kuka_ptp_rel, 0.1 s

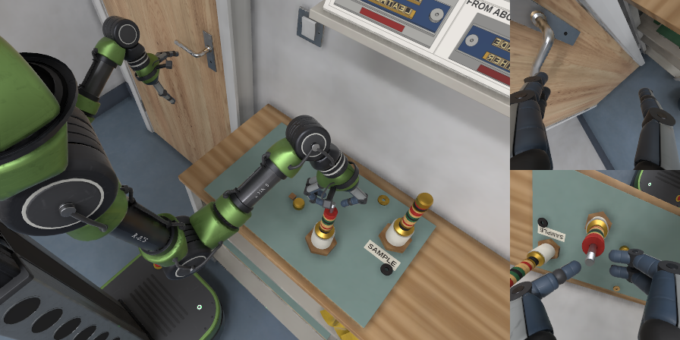R joints 14 7 115 -33 -91 -139, 500 -398 1012, 3 -7 -100, -42 90 -7, 36, tips 0 -27 129, 12 26 131, -12 26 131. L joints 9 0 121 18 -116 28, 529 258 998, 64 10 -76, -61 -53 -59, 126, tips 0 75 145, 12 -74 147, -12 -74 147. Torso joints 702. Base. Camera 80 -552 1775, 39 39 -83, 68 -73 -2

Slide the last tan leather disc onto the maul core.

R: PTP_REL {A1 -2.08, A2 1.53, A3 -3.07, A4 -0.80, A5 0.54, A6 1.59}
R: GRIP(36.0)
